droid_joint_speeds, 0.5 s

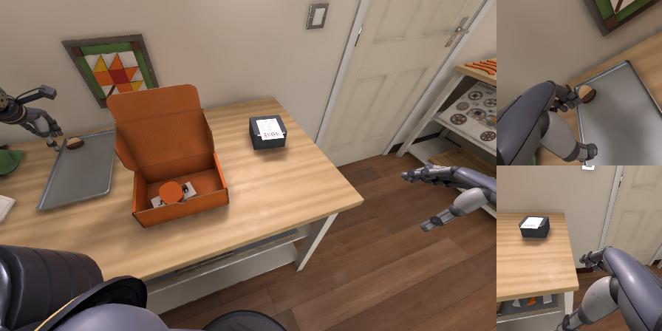R joints 40 77 -35 123 91 -46 35, 474 -214 158, -3 57 -82, 97 23 12, 96, tips 15 -12 123, 21 106 124, 4 106 125, -13 106 121, -28 104 102. L joints 106 104 -100 80 67 -63 33, 359 767 108, -1 -1 -100, -60 -80 1, 70, tips 15 -4 124, 21 -90 126, 4 -90 125, -12 -90 122, -27 -91 108. Torso joints 623. Base. Camera 124 29 514, 63 25 -73, 37 -93 0

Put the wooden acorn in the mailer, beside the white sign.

[0.00, 0.00, 0.00, 0.00, 0.00, 0.00, 0.00, 0.01, 0.000, 0.000, 0.000, 0.000, 0.000, 0.000, 0.000, 0.000, 0.000, 0.000, 0.000, 0.000, 0.000, 0.000, 0.000, -0.20, -0.60, -0.25, -1.06, 0.62, 0.44, -0.46, 0.27, 0.000, 0.000, 0.000, 0.000, 0.000, 0.000, 0.000, 0.000, 0.000, 0.000, 0.000, 0.000, 0.000, 0.000, 0.000, 0.000, 0.000, 0.000, 0.000]
